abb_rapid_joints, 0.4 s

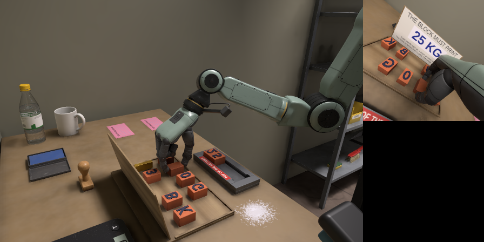R joints 10 13 97 20 -79 -32, 643 -9 39, 0 0 -100, 91 41 0, 25, tips 19 25 149, 20 86 150, 8 53 90, -14 49 79. Torso joints 757. Camera 700 665 464, -10 -92 -39, -99 10 1
MoveAbsJ [9.6,13.5,96.8,20.1,-78.8,-32.4], vmax, fine, tool0;
g_MoveTo 25.5;
Set_thumb [19.1,24.6,148.9];
Set_index [19.5,85.8,150.0];
Set_middle [8.3,52.6,89.7];
Set_ring [-13.7,48.6,79.2];
Set_torso [757.4];

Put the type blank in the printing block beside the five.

MoveAbsJ [9.9,13.3,102.0,20.0,-83.5,-30.9], vmax, fine, tool0;
g_MoveTo 8.3;
Set_thumb [20.4,36.2,146.5];
Set_index [21.1,74.9,147.6];
Set_middle [8.3,51.6,85.7];
Set_ring [-13.7,48.6,76.3];
